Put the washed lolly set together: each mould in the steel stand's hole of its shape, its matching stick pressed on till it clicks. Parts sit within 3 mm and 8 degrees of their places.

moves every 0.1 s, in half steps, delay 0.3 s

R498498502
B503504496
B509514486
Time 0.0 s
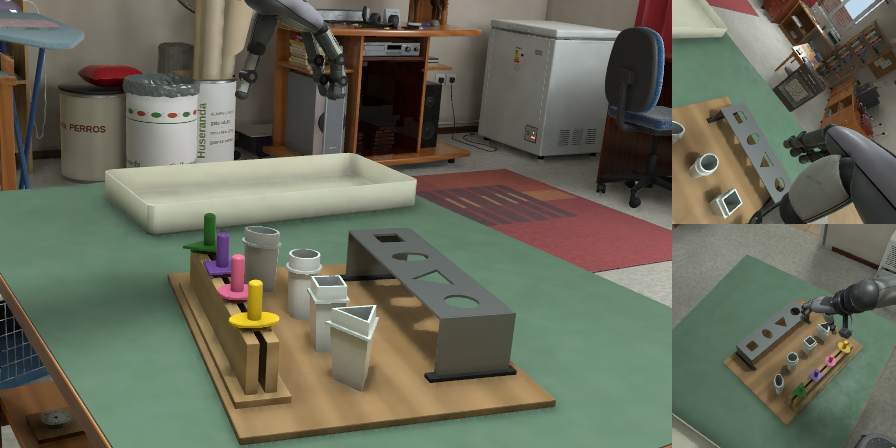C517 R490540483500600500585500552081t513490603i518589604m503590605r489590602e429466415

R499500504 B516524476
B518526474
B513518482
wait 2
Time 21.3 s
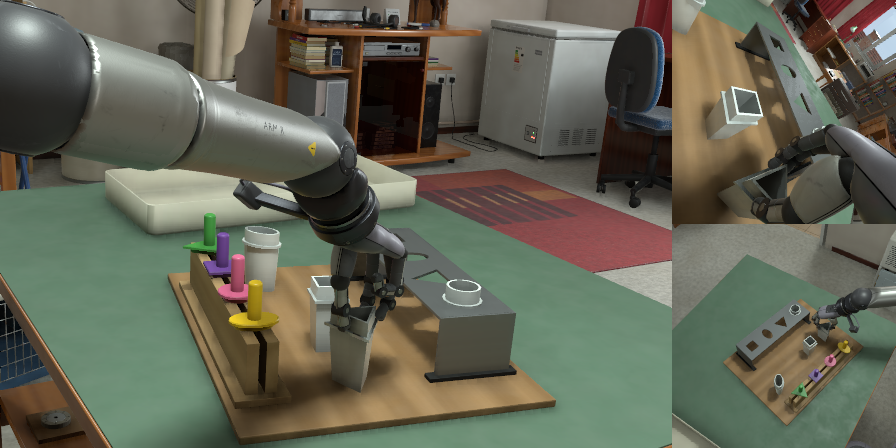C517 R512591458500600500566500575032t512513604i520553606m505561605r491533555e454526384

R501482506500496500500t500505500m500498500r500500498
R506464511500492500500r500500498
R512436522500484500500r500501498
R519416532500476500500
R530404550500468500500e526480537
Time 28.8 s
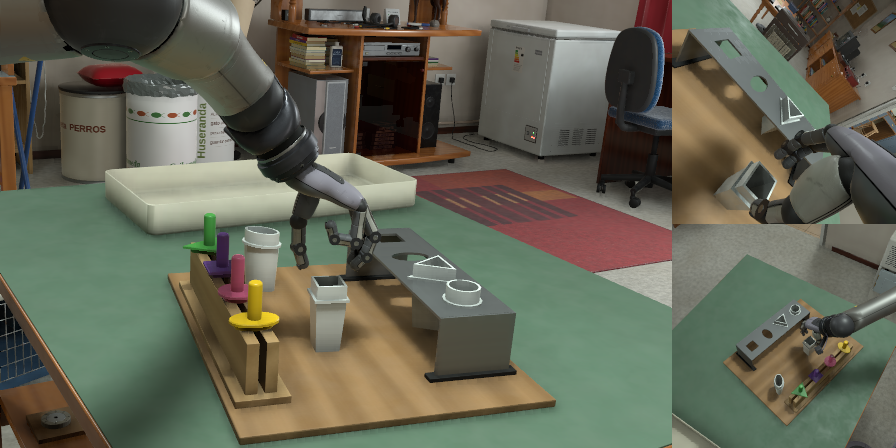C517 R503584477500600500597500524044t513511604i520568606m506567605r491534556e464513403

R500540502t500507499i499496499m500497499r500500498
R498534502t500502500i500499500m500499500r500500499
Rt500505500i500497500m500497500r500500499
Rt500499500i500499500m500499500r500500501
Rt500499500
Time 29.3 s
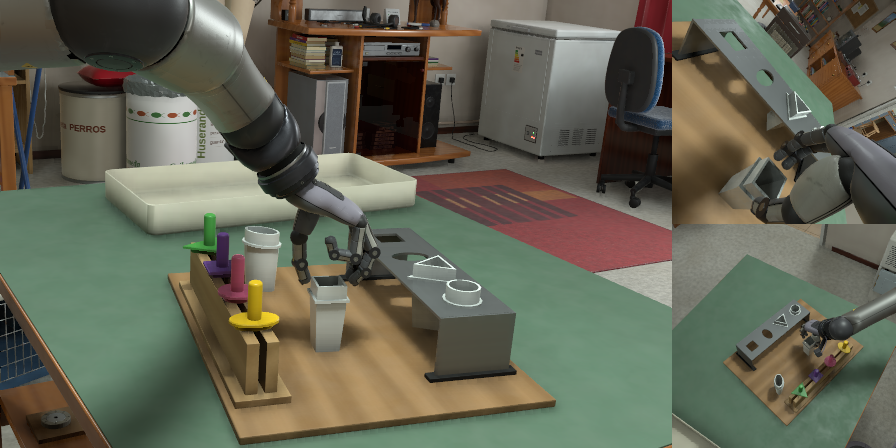C517 R504589477500600500597500524038t513515604i520565605m506566605r491534555e464515404

Rt500504500i500495500m500495500
Rt500504500m500496500
Rt500504500i500495500m500496500
Rt500499500i500499500
Rt500504500i500498500
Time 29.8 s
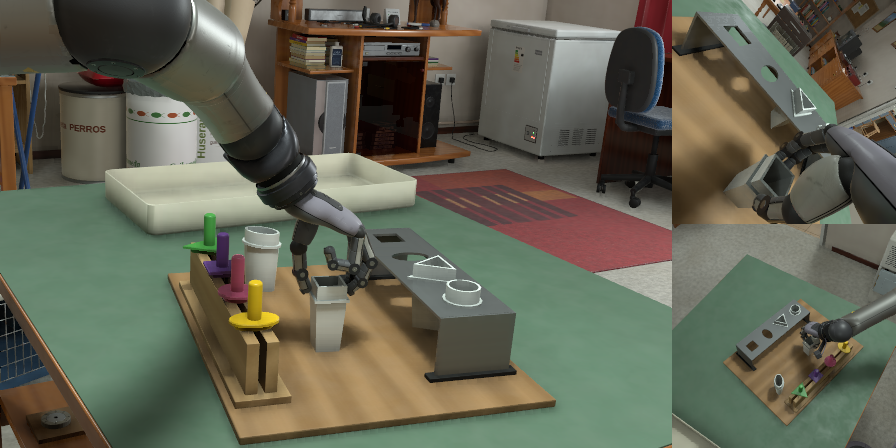C517 R504591477500600500597500524033t513517604i520562605m506562605r491534555e465516404

Rt501509498i499496499m500497499r500500498
R499490506
R502476511t501509498i499495499m499496499r500500497
R505450519t500508499
R509426528500498500500r500500498e498472512
R516408546500496500500m500496499r500500498e500464524
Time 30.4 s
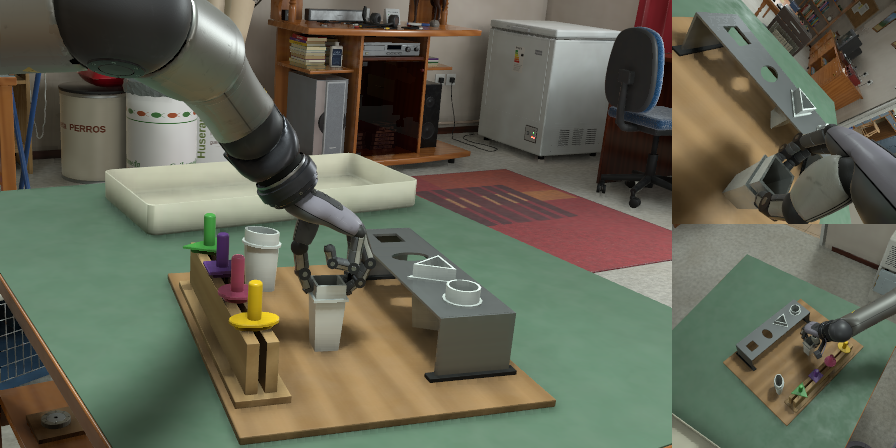C517 R504591477500600500597500524029t513519604i520560605m506560605r491534554e465516404

R523402565e504462543
R531416587500494500500i500495499r500500498e512468571
R538438606e518480595
R544462618500494500500r500501498e519494611
R547480624e517510621
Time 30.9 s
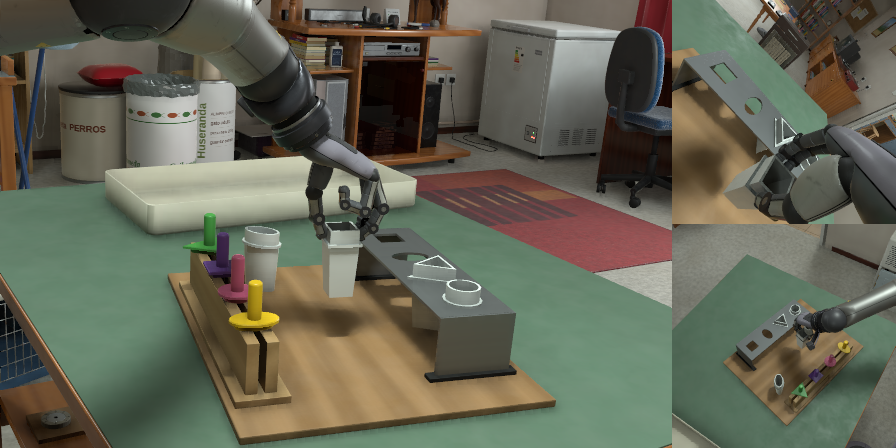C517 R507576485500600500597500526029t512518604i519560605m505560605r492534551e465510408

R546492620500496500500
R541498613500496498500r500501498
R535502600500496498500
R530502585
R525504567
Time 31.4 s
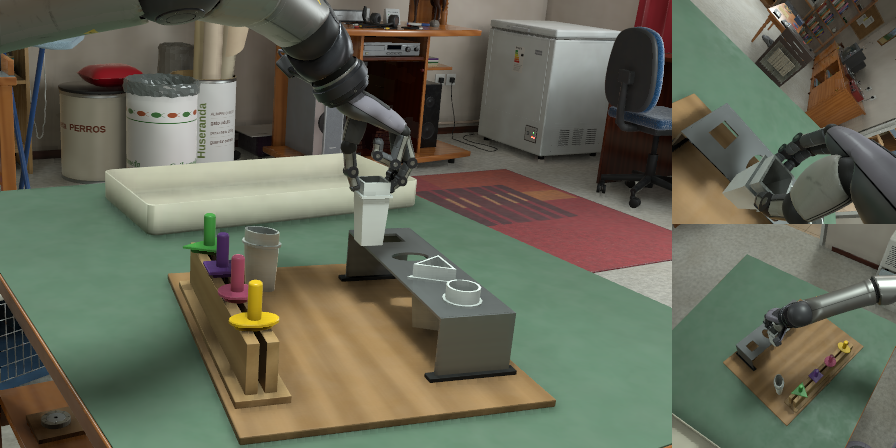C517 R516569508499600499596501529029t512518604i520559605m505560605r491535548e468509429

R518504550500498498500
R512502535
hold
hold
hold
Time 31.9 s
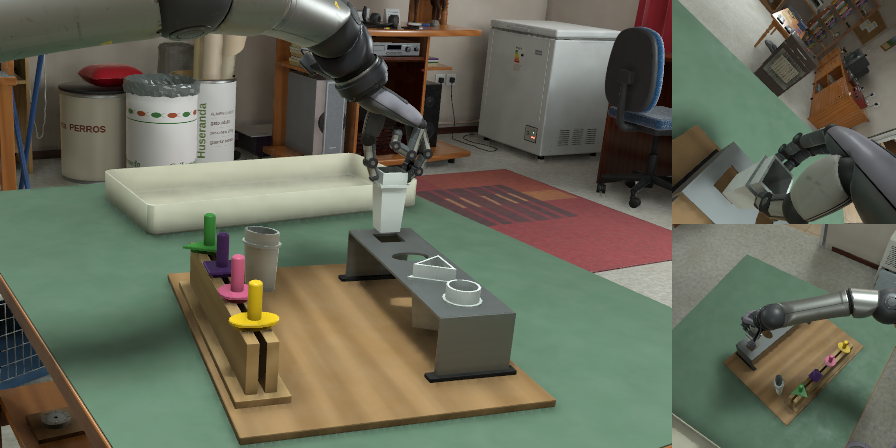C517 R522570523500600499595501530029t512518604i520559605m505560605r491536547e467514448

hold
hold
hold
hold
R498498498
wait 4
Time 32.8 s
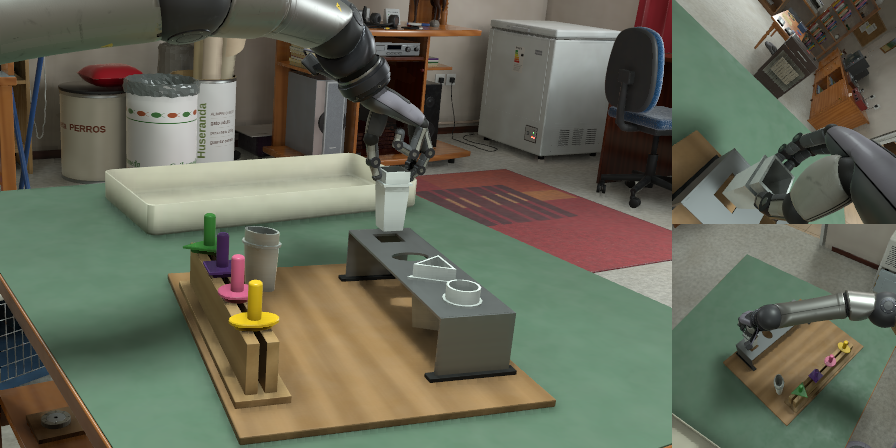C517 R523570525500600499595500531029t512518604i520559605m505560605r491536547e466515451

R498508502500502502500
R500522502500504502500
R500536502
R500546502500504502500
R498554502e501532504
R498560500e501534504
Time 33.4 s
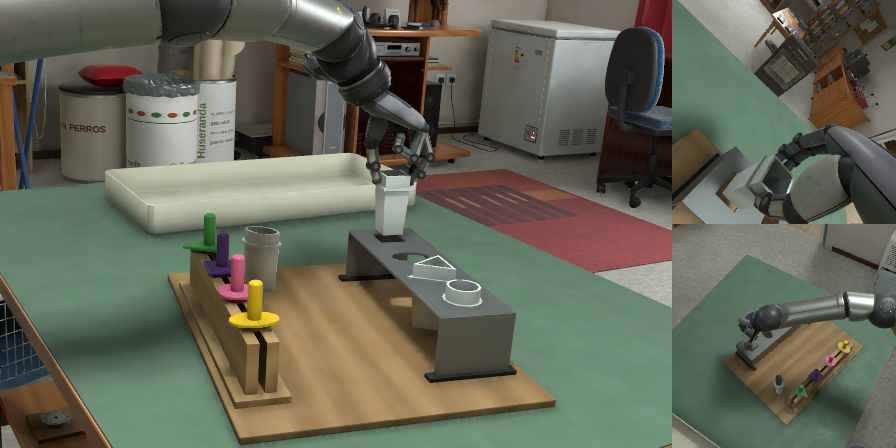C517 R523572525499600499596501530029t512518604i520559605m505560605r491536547e466516451

R498558500e502536502
R498552500
R498540500
R498530502
R498516502
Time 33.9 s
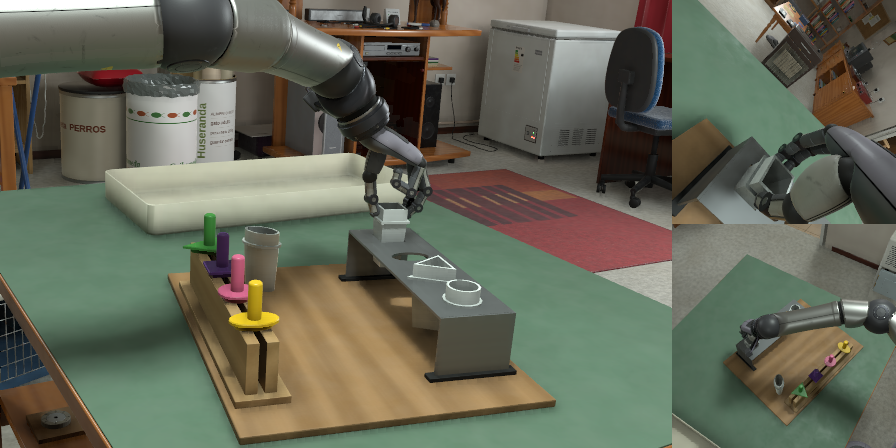C517 R523584525498600499596502528029t512518604i520559605m505560605r491536547e467522453

hold
R498502500
hold
hold
Rt500505500i500498500m500498500
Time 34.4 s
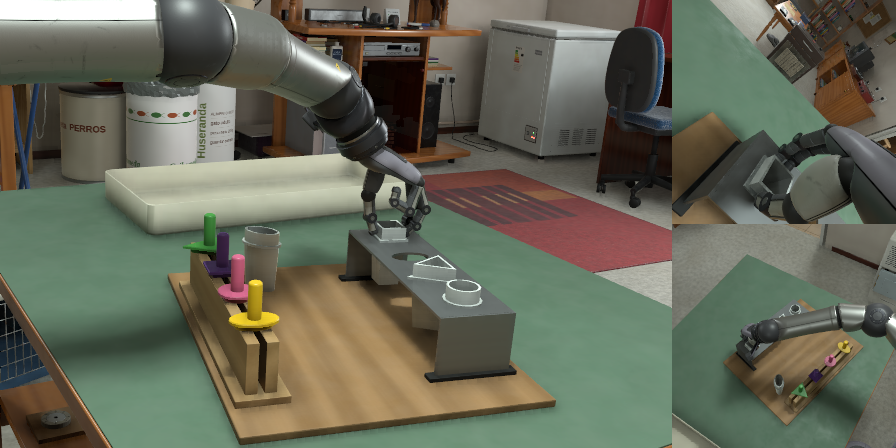C517 R523589525498600499596502528029t512518604i520559605m505560605r491536547e466525454

Rt500499500i500500501m500499500
Rt500498500i500502500m500502500
Rt500497500i500503500m500503500
Rt500497500i500504500m500504500
Rt500495500i500506500m500505500r500499502
Rm500504500r500499504
Rm500503500r500498505
Rr500499505
Rr500500504
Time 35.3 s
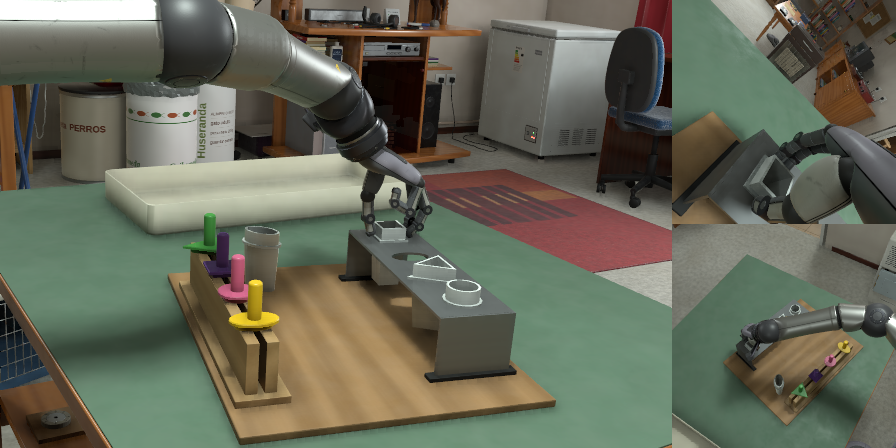C517 R523589525498600499596502528038t512514605i520564606m505564605r491535547e466525454

R498492500r500500503
R498480500r500500502
R486464498
R468452496500502500500
R446454492500510500500t500494500i500506500m500506500
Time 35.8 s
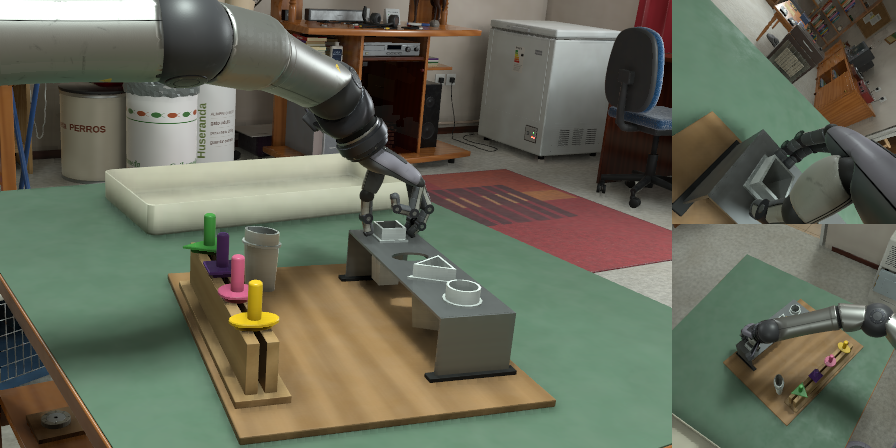C517 R523589525498600499596502528044t512511605i520567606m505567605r492534554e466525454

R429468489500524500500e502460478
R417484487500536498500m500505500
R413494487500544498500
R411498486500546498500
R411500486498548500500
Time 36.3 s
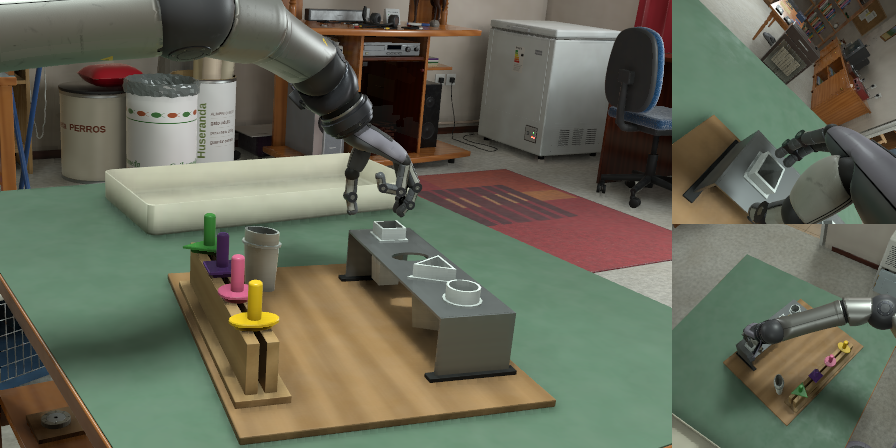C517 R517582524498600499597502524052t512507605i520572606m505572605r492534555e467518450

R411500488498548500500
R411502488498548500500e490492525
R413504488498546500500
R419508488500542500500
R431512490500536500500
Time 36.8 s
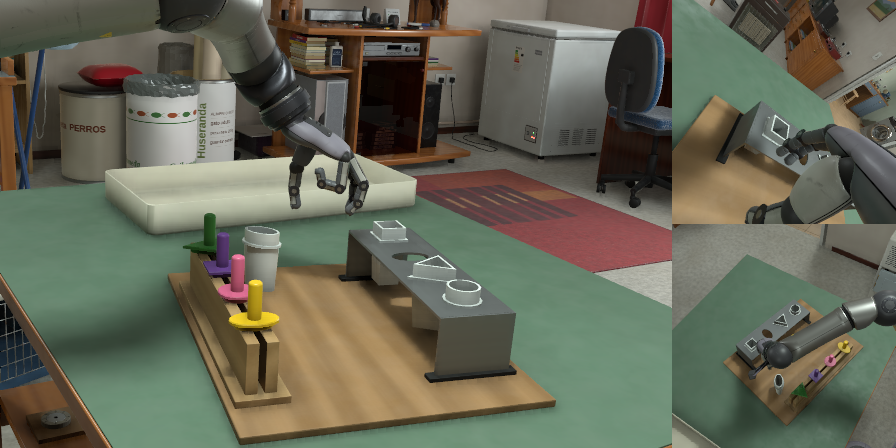C517 R499581521499600500600501492056t512505605i520573606m505573605r492534555e465512451

R446514492500526500500
R464512496498518500500
R480506496
hold
R496500499
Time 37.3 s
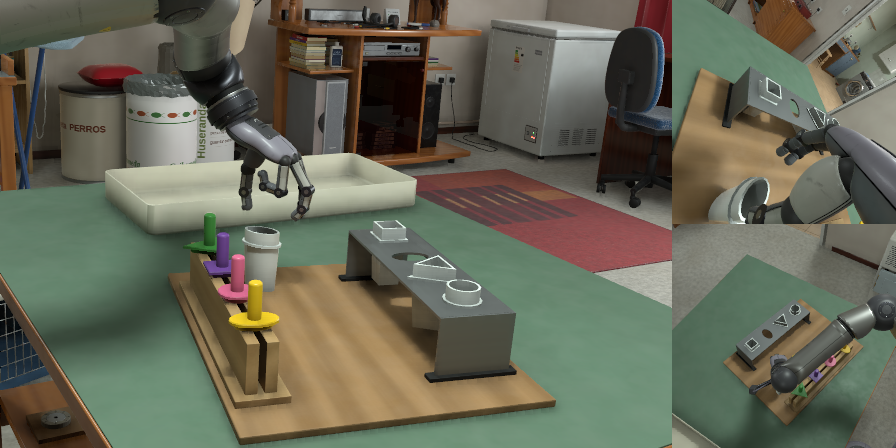C517 R484583519500600500594500465056t512505605i520573606m505573605r492534555e464512456

hold
hold
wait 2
R500514500
R500528502t500503500i500498500m500497500
R500540502i500500499m500498500
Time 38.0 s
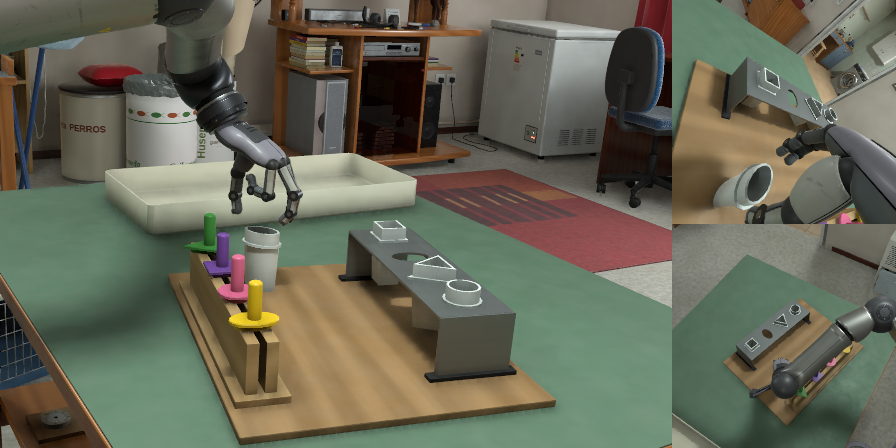C517 R482584518500600499592500461056t512505605i520573606m505573605r492534555e463512457

R500540502i500499500m500498500e503528507
R500528500t500503500m500498500
Rt501507499i500497500m500496499r500500498
Rt500501500i500499500m500499500r500500501
R498500500t500502500i500497500m500497500r500500501
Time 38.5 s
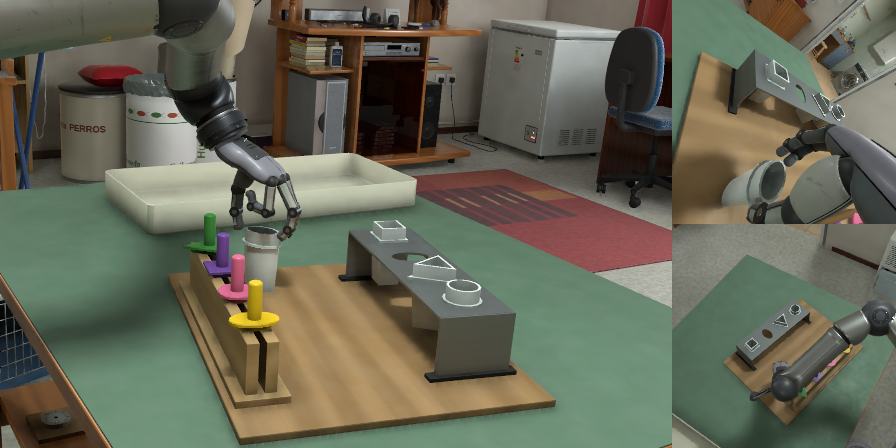C517 R482590519500600499592500461052t512508605i520572605m505571605r492534555e463515459

Rt500504500i500495500m500496501
Rt500504500m500495500
Rt500499500i500495500m500501500
Rt500501500i500499500m500499500
Rt500507499i500498499m500497499r500500499
R500496500t501511499i499497499m500495499r500500497
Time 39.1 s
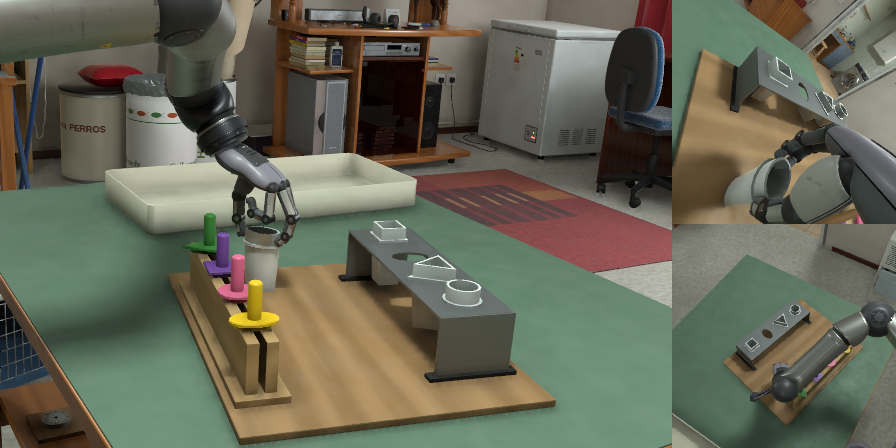C517 R482591519500600499592500461043t513512605i520567606m505567606r492534556e463517459

R504480499500496500500
R513458496500490500500i499496500m500495499
R526428492500476500500i500496500r500500498
R543406489500464500500r500500498e508448443
R566400483500456500500t500509499r500500498
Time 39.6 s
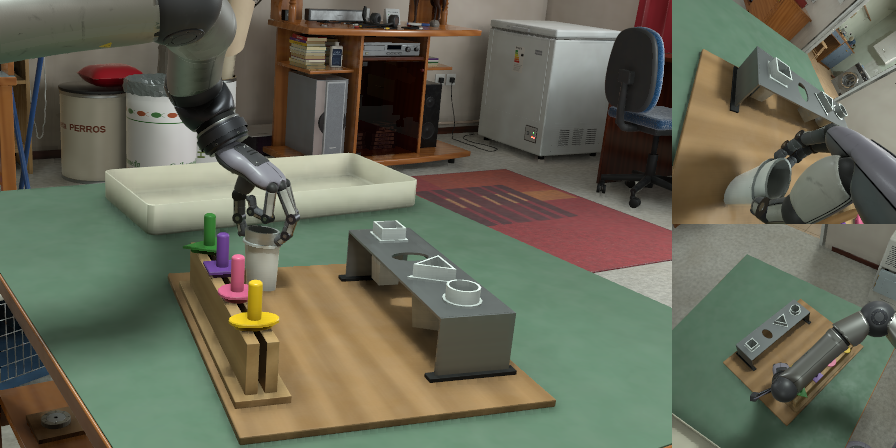C517 R483591519500600499592500462041t513513604i520566605m505567605r492534553e463516458

R589408477500452500500
R610432473500450500500r500500498
R625458470502448500500e515500427
R630480468500450500500e515518438
R626492468500452498500r500501498e517532450
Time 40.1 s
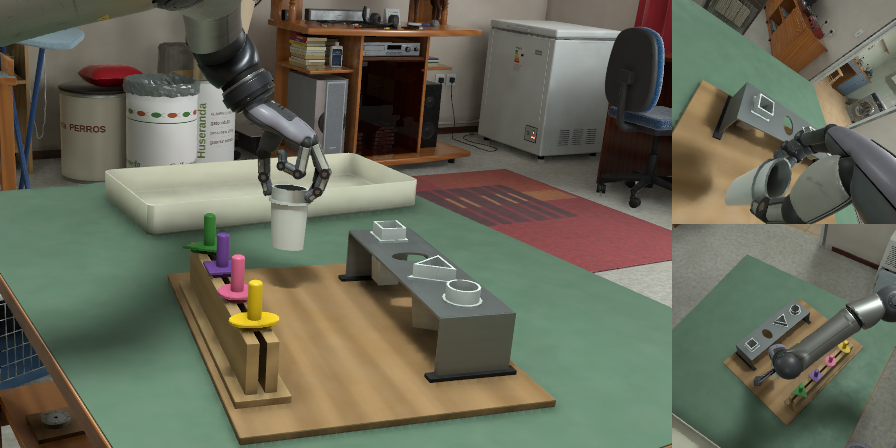C517 R492575516500600499599500484041t513513604i520566605m505567605r492534551e465507448

R610498473500458498500
R594502476500464498500
R572504482500474498500
R553504487500482498500r500501499
R530504493
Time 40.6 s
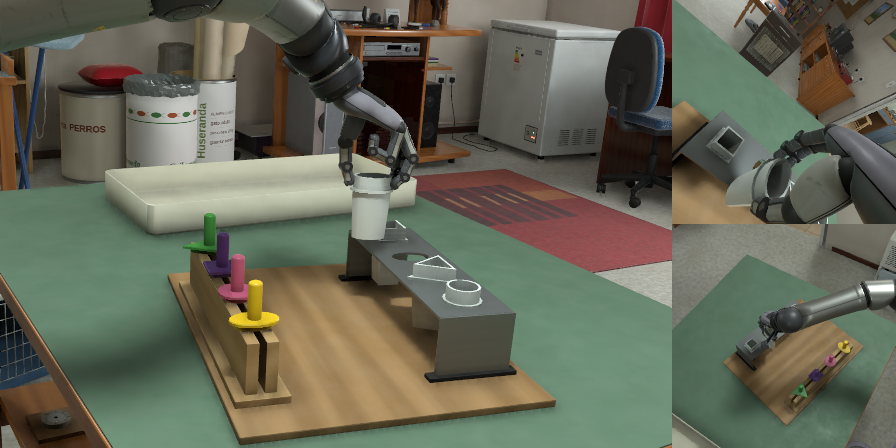C517 R517569510499600499598501518041t513513604i520565605m505567605r492535548e468510436

R513500496
hold
hold
hold
R498510502500498500500
